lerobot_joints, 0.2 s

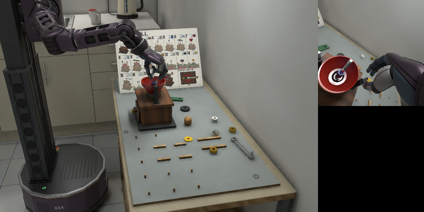R joints 57 74 -42 68 81 -64 -6, 515 -526 222, 2 4 -100, 99 -10 1, 21, tips 13 22 104, 20 56 105, 5 56 105, -8 34 56, -18 33 50. Torso joints 682. Base. Camera 395 -1588 656, 11 88 -46, 99 -13 0
{"j1.pos": 57.2, "j2.pos": 74.2, "j3.pos": -42.1, "j4.pos": 67.9, "j5.pos": 81.3, "j6.pos": -64.0, "j7.pos": -5.6, "grip.pos": 27, "thumb_x.pos": 12.6, "thumb_y.pos": 22.4, "thumb_z.pos": 104.2, "index_x.pos": 19.6, "index_y.pos": 56.5, "index_z.pos": 105.5, "middle_x.pos": 5.3, "middle_y.pos": 56.2, "middle_z.pos": 105.5, "ring_x.pos": -8.0, "ring_y.pos": 33.6, "ring_z.pos": 55.6, "little_x.pos": -17.5, "little_y.pos": 33.2, "little_z.pos": 50.1, "t1.pos": 681.7, "forward.pos": 0.0, "left.pos": 0.0, "turn_left.pos": 0.0}

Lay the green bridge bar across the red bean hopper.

{"j1.pos": 57.7, "j2.pos": 74.0, "j3.pos": -41.9, "j4.pos": 67.6, "j5.pos": 81.1, "j6.pos": -64.6, "j7.pos": -5.7, "grip.pos": 26, "thumb_x.pos": 12.7, "thumb_y.pos": 21.6, "thumb_z.pos": 103.9, "index_x.pos": 19.6, "index_y.pos": 56.4, "index_z.pos": 105.5, "middle_x.pos": 5.3, "middle_y.pos": 56.2, "middle_z.pos": 105.5, "ring_x.pos": -8.0, "ring_y.pos": 33.6, "ring_z.pos": 54.7, "little_x.pos": -17.4, "little_y.pos": 33.2, "little_z.pos": 50.2, "t1.pos": 681.7, "forward.pos": 0.0, "left.pos": 0.0, "turn_left.pos": 0.0}
